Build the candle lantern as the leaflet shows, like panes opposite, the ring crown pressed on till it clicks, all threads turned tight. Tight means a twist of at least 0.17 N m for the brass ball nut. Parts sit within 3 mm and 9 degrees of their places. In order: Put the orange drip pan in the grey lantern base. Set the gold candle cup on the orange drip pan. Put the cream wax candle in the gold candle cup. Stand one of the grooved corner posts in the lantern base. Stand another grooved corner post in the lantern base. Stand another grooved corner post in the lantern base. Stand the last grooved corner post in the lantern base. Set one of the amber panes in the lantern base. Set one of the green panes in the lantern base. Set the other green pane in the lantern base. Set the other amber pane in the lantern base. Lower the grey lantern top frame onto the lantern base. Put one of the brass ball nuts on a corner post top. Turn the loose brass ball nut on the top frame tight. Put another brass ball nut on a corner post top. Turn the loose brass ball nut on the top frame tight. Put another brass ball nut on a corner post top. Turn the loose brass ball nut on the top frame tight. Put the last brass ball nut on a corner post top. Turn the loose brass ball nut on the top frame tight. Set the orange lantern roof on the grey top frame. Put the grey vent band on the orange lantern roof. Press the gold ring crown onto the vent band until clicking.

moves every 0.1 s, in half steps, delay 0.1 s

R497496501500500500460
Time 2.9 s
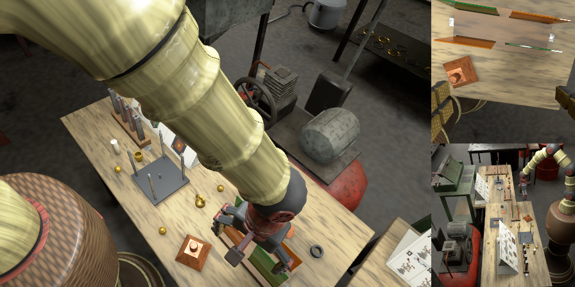C552 R527653294500600500580500440132e458504293

R509502509500496500460
R527508521500492500460
R552518539500484500500
R573524553500474500500
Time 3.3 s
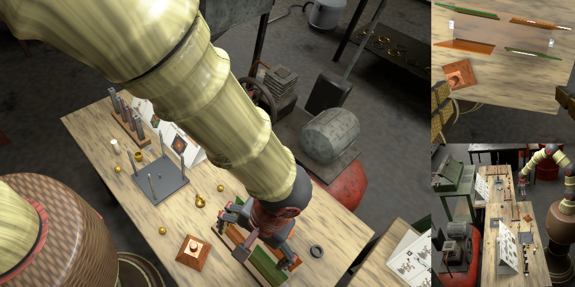C552 R532655298500600500583500445130e463507295

R584530563501466498460
R589528566501460498460
R586528564501458498460
R586530564501458498464
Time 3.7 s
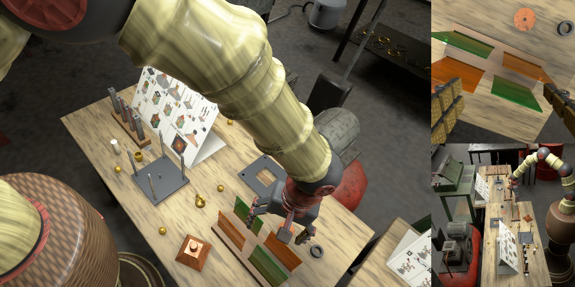C552 R550661311499600499595501468098e476519302

R581540560502462496500
R573554555502468496500
R555574541501476498500
R535594528501486498500
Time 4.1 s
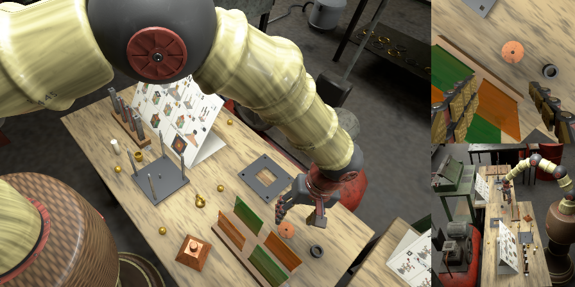C552 R566673323499600499600501491072e488534308

R523606517502492496500
R516606513502496496500
R514590512502496496500
R510568510
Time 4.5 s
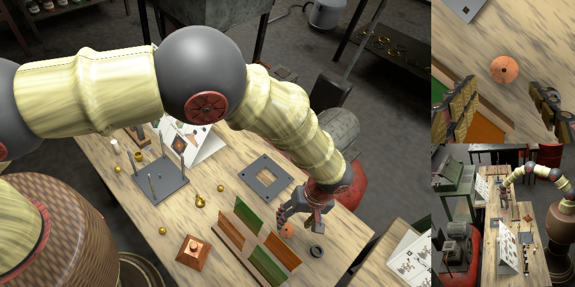C552 R570694326499600500600501496072e496551311

R506540506501498498500
R500516500
hold
hold
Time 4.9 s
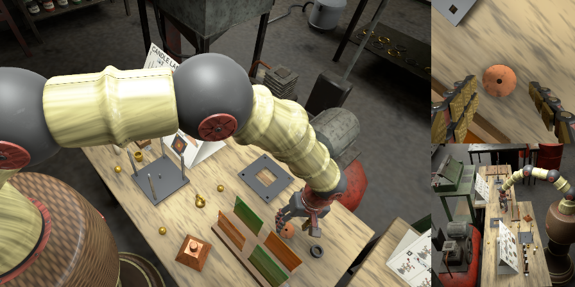C552 R571700327499600500600501497072e498556312

hold
hold
hold
R496494500
R496492500
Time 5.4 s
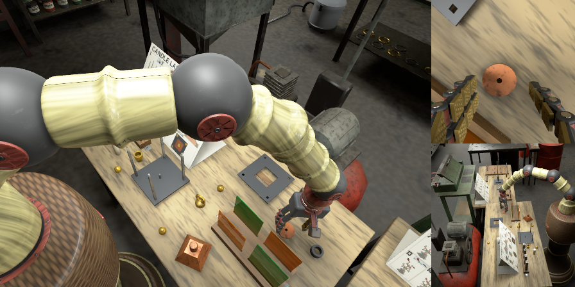C552 R571700327500600500600500496072e498556312

R496492500
hold
hold
R492516502
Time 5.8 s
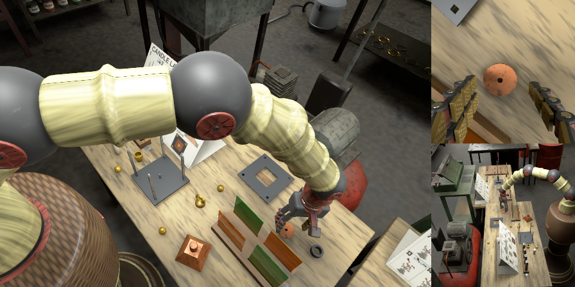C552 R571700327500600500600500496072e498556312

R487534502
R486542501
R495530502499500497500
R497516501
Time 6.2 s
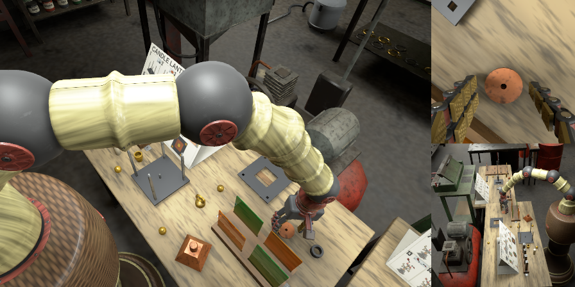C552 R570707327500600500600500497072e499561313

hold
R498494499
R496494498500500500480
hold
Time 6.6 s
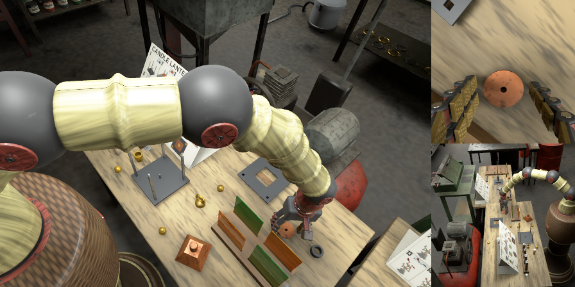C552 R570708327500600500600500497072e499561313

hold
R497498501
hold
hold
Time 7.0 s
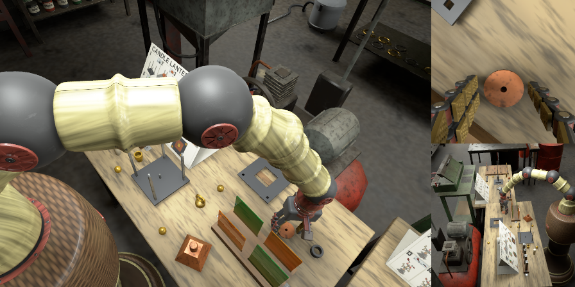C552 R570708328500600500600500497062e499562313

hold
hold
R498496499501500498497
hold
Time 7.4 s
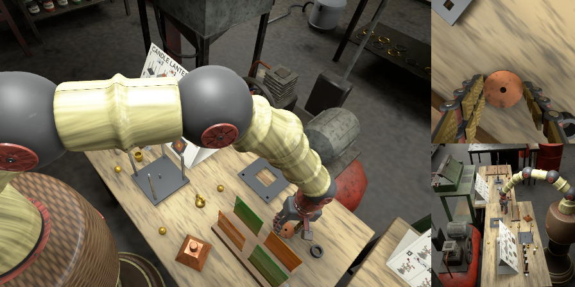C552 R570708328500600500600500497053e499561313

R498496499500500500500
hold
hold
R496474500
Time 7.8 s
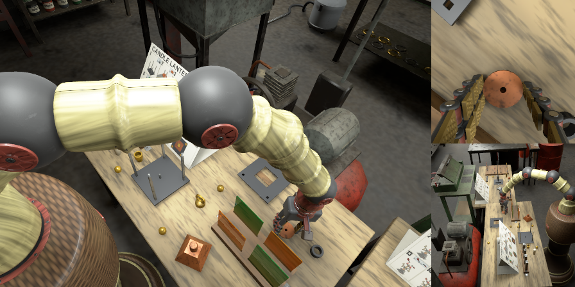C552 R570708327500600500600500497053e499562313

R496448500
R495414502
R487394502
R483382507500502500500
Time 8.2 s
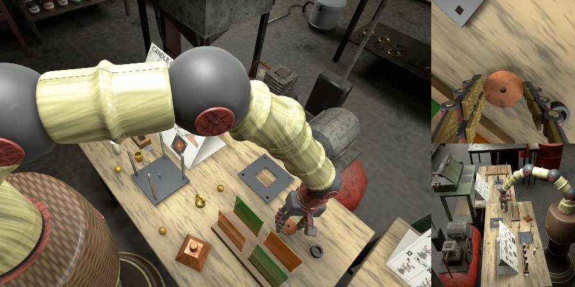C552 R569694328501600500600499497053e495550312

R477380508
R472382510499502502500
R466388513499504502500
R442410523501510503500
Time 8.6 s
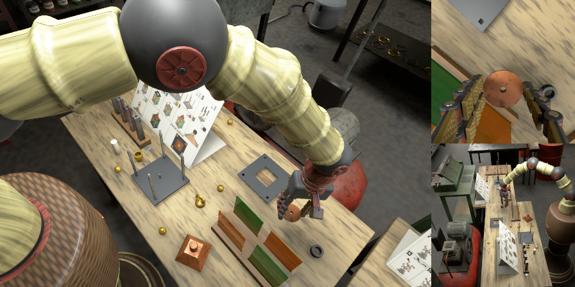C552 R564672330501600500600499494053e486532312

R416438534502514501500
R397464540499518502500
R391474541499522502500
R390482543499524502500
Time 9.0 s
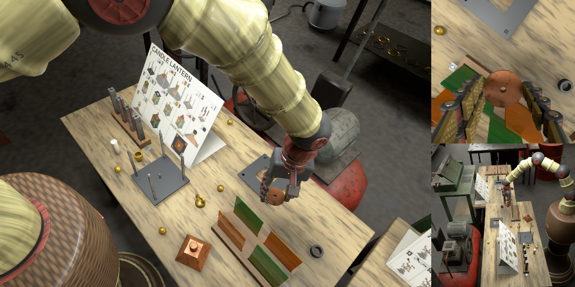C552 R545663337501600500598499482053e473520315

R390482543500526500500
R389484542499526502500
R391482541501528503500
R391482541501528503500
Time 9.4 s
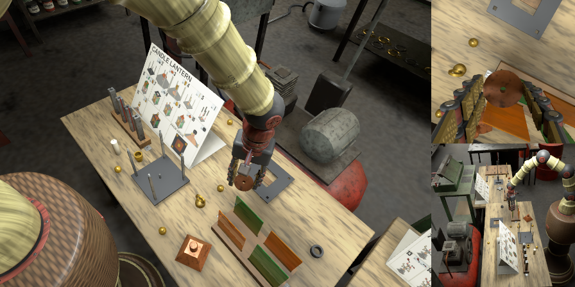C552 R524660346501600499593499464053e460511319

R390482543502530501500
R389484542500530500500
R390486543499528502500
R390488543501526503500
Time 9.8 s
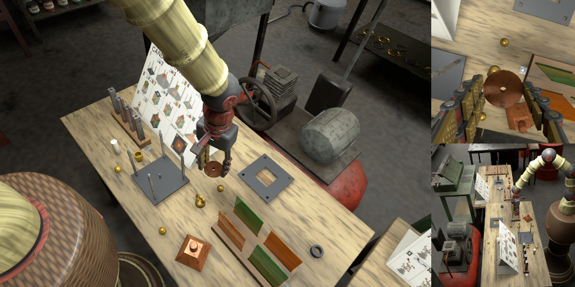C552 R502658355501600499584498446053e447505322

R390490543501526503500
R391490541501526503500
R391492541501524503500
R393494542501520503500
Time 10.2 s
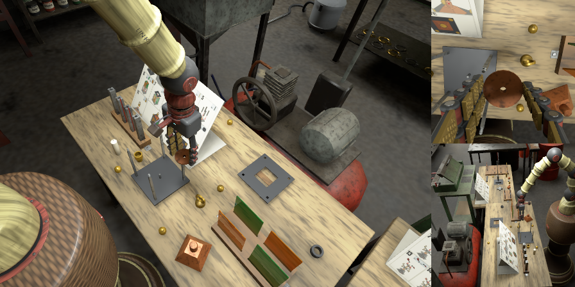C552 R480657364501600499573499432053e436501325

R399494539502516501500
R419494531502512501500
R440494522501508503500
R469496511501504503500
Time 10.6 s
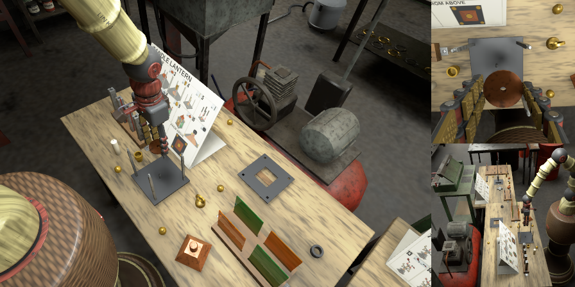C552 R463656371501600499566499425053e427499327

hold
R501496498
hold
hold
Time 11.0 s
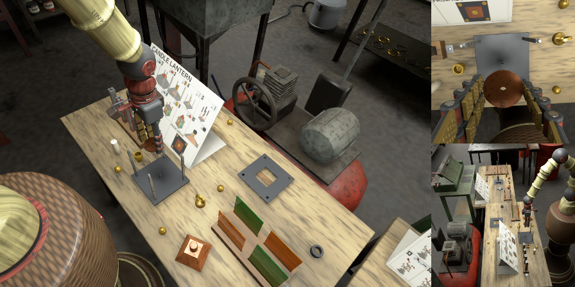C552 R461656371500600499566500425053e426499327

hold
R501496498
R504496497
hold
hold
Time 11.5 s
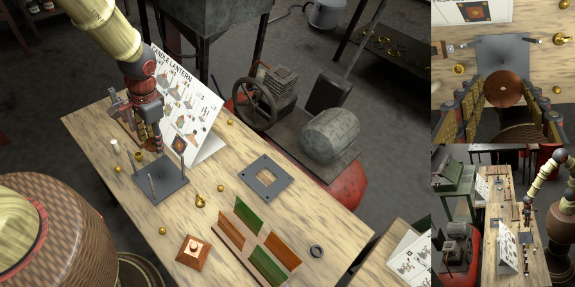C552 R462656372500600500566500425053e427499327

hold
R499518497
R499540497500498500500
R499568497
R499584497
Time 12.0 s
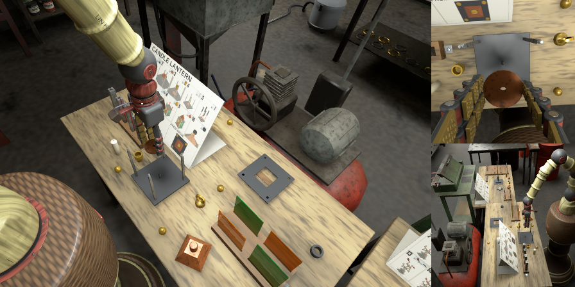C552 R461662372500600499567500425053e430503332

R499596497503498499500
R497598496
R500594496
R498588495
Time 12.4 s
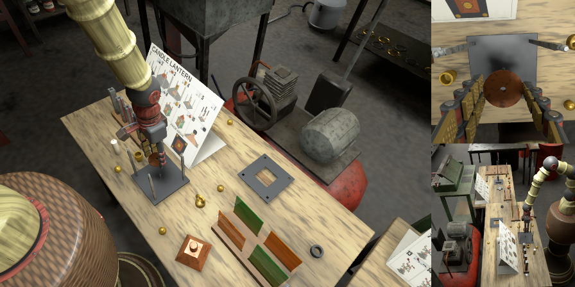C552 R461682372500600500567500426053e440517344

R500570496
R499550497
R501522498
hold
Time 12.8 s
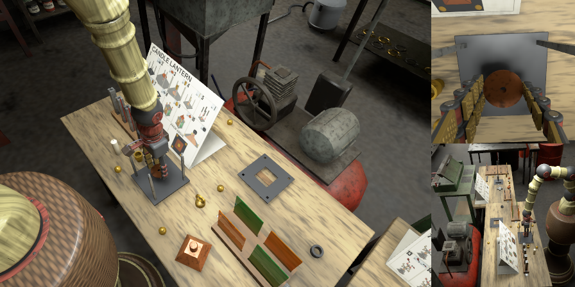C552 R462696372500600500567500426053e444526349

R499496497500500500500
R499496497
hold
R501498498
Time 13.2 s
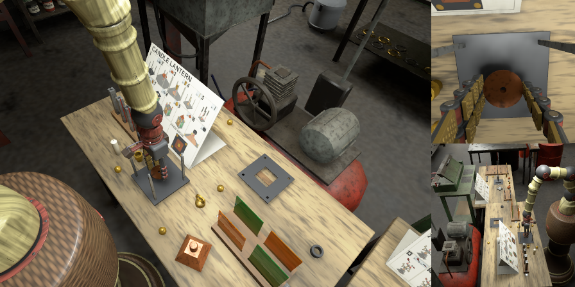C552 R461696372500600500567500426053e444526350

R499502497
R497506496
R499508497
R501508498
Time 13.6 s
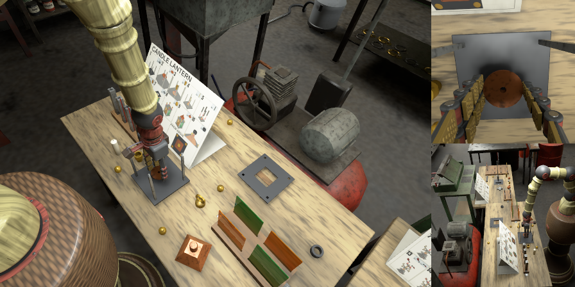C552 R461697371500600500567500426053e445527350

R501506498
R499506497
R499508497
R499508497
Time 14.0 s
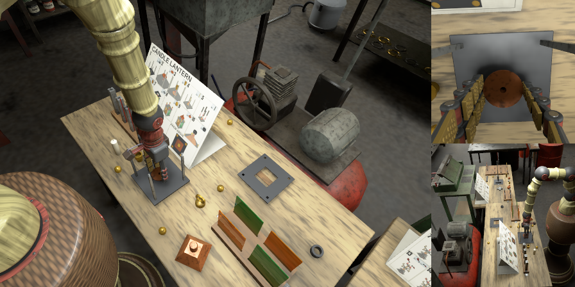C552 R461700372500600500567500426053e446529351

R499508497
R499506497
R499508497
R499508497
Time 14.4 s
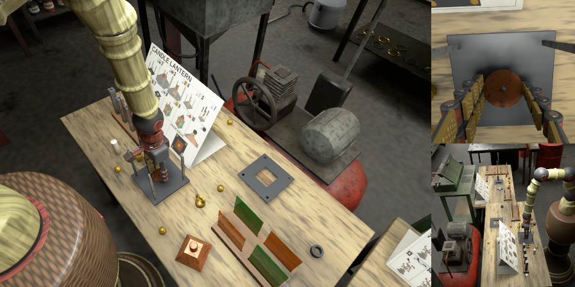C552 R461702372500600500567500426053e446531352

R499508497
R499504497
hold
hold
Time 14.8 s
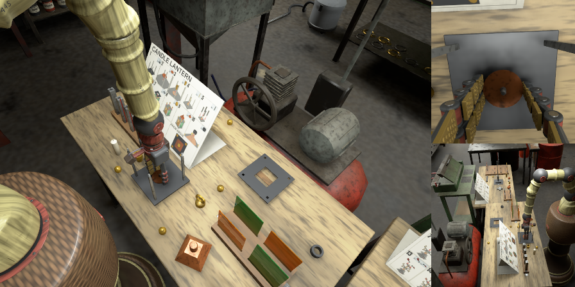C552 R461704372500600500567500426053e447533353

hold
R499498497500500500511
hold
hold
hold
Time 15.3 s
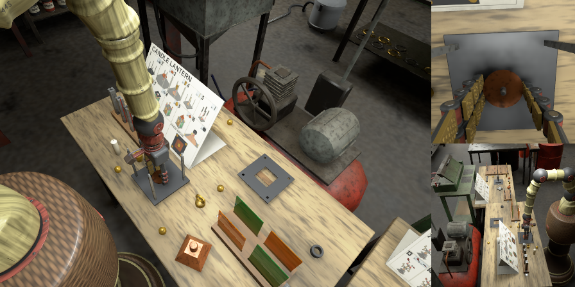C552 R461704372500600500567500426053e447533353

hold
hold
hold
hold
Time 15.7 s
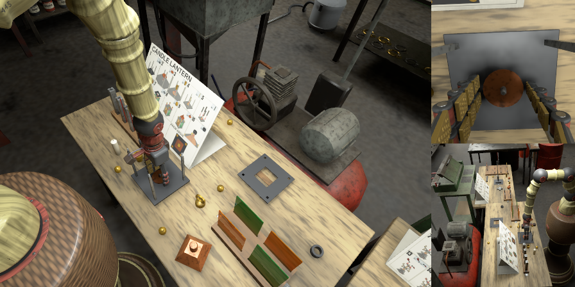C552 R461704372500600500567500426064e447533353

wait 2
R501476498
R497454501500498500481
R483438516500492500500
R463442530500484500500
R445460552500470500500
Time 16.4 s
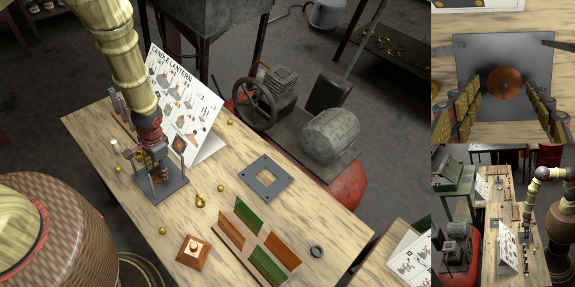C552 R459695373500600500570500429064e440524351

R430482562499458502500
R427494567499456502500
R434496564502458501500
R447496548502468501500
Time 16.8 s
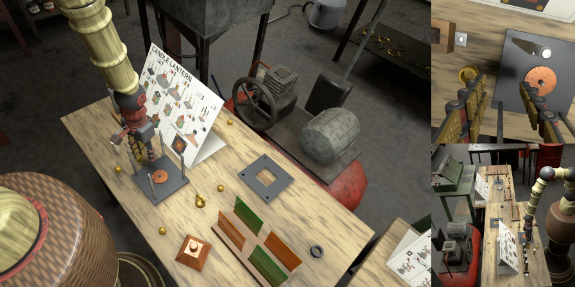C552 R445692386501600499587499450045e429523358

R461496531502480501500
R481498515
R494498503
R501498498501500503500
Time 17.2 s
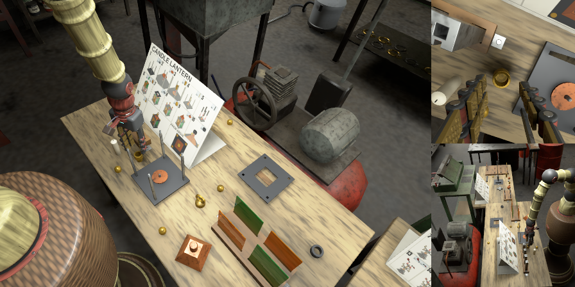C552 R438692393501600499592499461045e425524360

hold
hold
hold
R498512499
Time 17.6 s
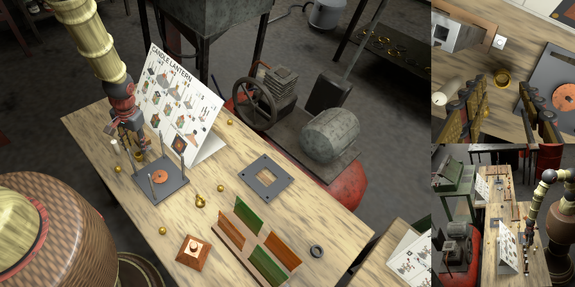C552 R439692393500600500592500461045e426524360

R498528499
R497544496
R499546497
R499538497
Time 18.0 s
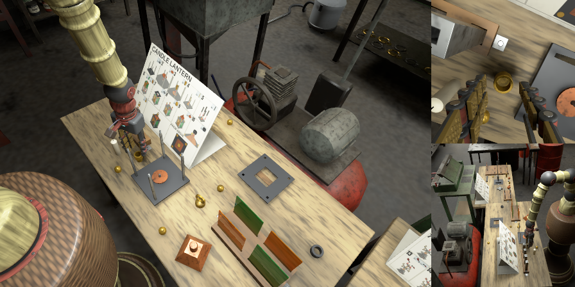C552 R438699393500600499592500461045e427531364

R499526497
R500512496
hold
R501496498
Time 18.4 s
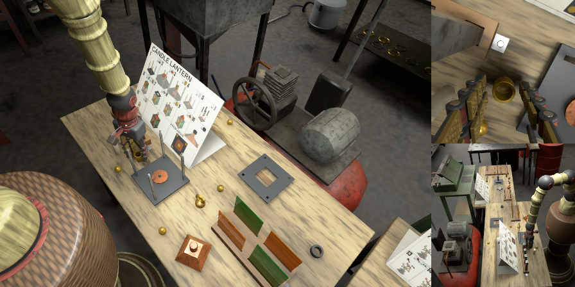C552 R438704393500600500592500461045e428534366

R499496497500500500480
hold
R501498498
R501498498
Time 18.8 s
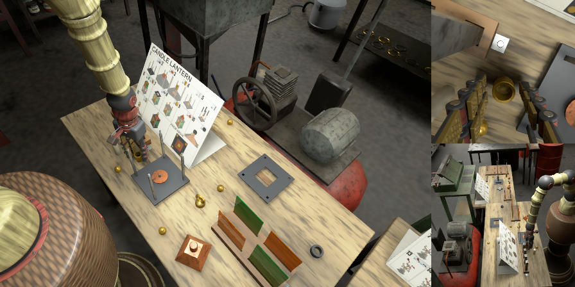C552 R438704393500600499592500461044e428534366

hold
hold
hold
R499496497500500500493
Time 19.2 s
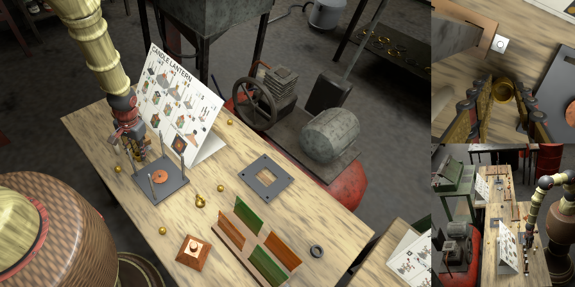C552 R438704393500600499592500461029e428534366

hold
R499496497500500500504
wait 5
R501476498
R503450495
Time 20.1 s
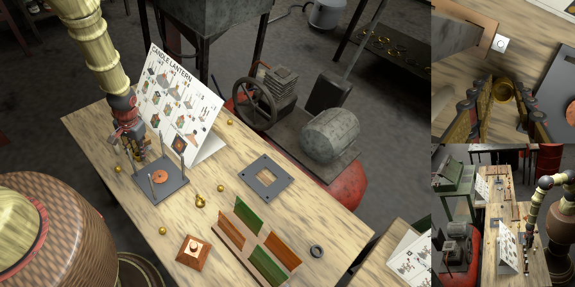C552 R438704393500600499592500461029e427533366

R514422487503504499500
R524408472500510500500
R543408458500522500500
R560420444499534502500
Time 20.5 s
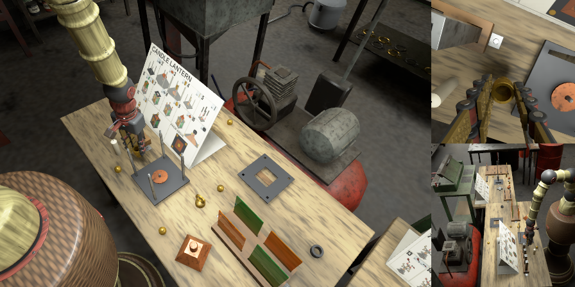C552 R441689390500600500590500457029e427519354

R570444433499542502500
R573466432498546499500
R565512438496538498500
R553554449498528499500
